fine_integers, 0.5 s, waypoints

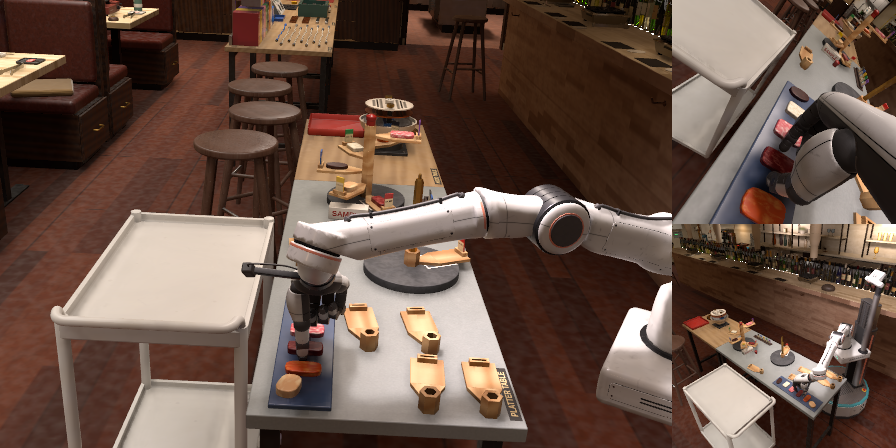R 690 415 35, 0 1 -100, 49 -87 0, 21, tips 21 37 177, 22 96 178, 9 62 105, -14 57 94, -30 55 85. Base. Camera 52 1447 789, 45 -80 -39, -86 -51 5
69020,41534,3498,-30349,-7939,-53,2119,2101,3652,17678,2166,9630,17799,876,6173,10534,-1390,5717,9378,-3006,5529,8471,0,0,0

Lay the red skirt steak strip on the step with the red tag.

69024,41525,3165,-30350,-7941,-55,2102,2110,3630,17681,2135,9669,17797,914,6137,10535,-1398,5731,9346,-3041,5543,8430,-7,-3,0
